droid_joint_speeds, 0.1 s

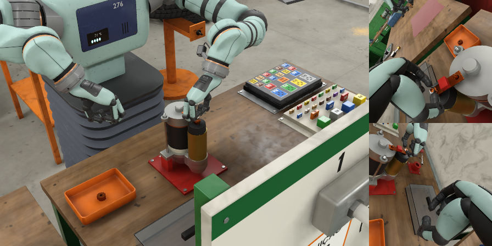R joints 117 90 -107 123 112 -47 26, 446 -218 252, 0 0 -100, 76 65 0, 6, tips 14 26 91, 15 52 91, 5 37 62. L joints 71 35 -46 93 108 -87 11, 489 -1 187, 0 1 -100, -19 98 1, 7, tips 15 -25 90, 15 -53 92, 5 -36 62. Torso joints 278. Base. Camera 1133 -520 795, -64 48 -60, 62 79 -3

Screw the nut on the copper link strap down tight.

[0.00, -0.02, 0.00, -0.01, 0.00, 0.00, 0.01, 0.92, 0.000, 0.000, 0.000, 0.000, 0.000, 0.000, 0.000, 0.000, 0.000, 0.07, 0.13, -0.22, 0.32, -0.63, 0.10, 1.28, 0.96, 0.000, -0.025, 0.000, 0.006, 0.025, 0.000, 0.000, 0.000, 0.000, 0.000, 0.000, 0.000, 0.00]
